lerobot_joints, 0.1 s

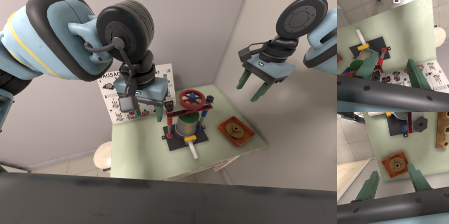R joints 117 49 -79 101 98 -105 122, 487 -263 352, 0 0 -100, 93 37 0, 60. L joints 120 27 -78 118 -75 100 -99, 365 74 351, 0 -1 -100, 21 98 -1, 61. Torso joints 455. Base. Camera 161 3 616, 64 3 -77, 5 -100 0
{"right_j1.pos": 117.3, "right_j2.pos": 48.7, "right_j3.pos": -78.8, "right_j4.pos": 100.5, "right_j5.pos": 97.7, "right_j6.pos": -105.0, "right_j7.pos": 121.9, "right_grip.pos": 55, "left_j1.pos": 119.7, "left_j2.pos": 27.1, "left_j3.pos": -78.0, "left_j4.pos": 117.8, "left_j5.pos": -75.0, "left_j6.pos": 99.9, "left_j7.pos": -99.3, "left_grip.pos": 55, "t1.pos": 455.0, "forward.pos": 0.0, "left.pos": 0.0, "turn_left.pos": 0.0}

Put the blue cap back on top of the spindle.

{"right_j1.pos": 118.1, "right_j2.pos": 51.3, "right_j3.pos": -80.1, "right_j4.pos": 100.8, "right_j5.pos": 97.8, "right_j6.pos": -104.7, "right_j7.pos": 119.5, "right_grip.pos": 55, "left_j1.pos": 119.7, "left_j2.pos": 27.1, "left_j3.pos": -78.0, "left_j4.pos": 117.8, "left_j5.pos": -74.9, "left_j6.pos": 99.9, "left_j7.pos": -99.3, "left_grip.pos": 55, "t1.pos": 454.7, "forward.pos": 0.0, "left.pos": -0.2, "turn_left.pos": 0.0}
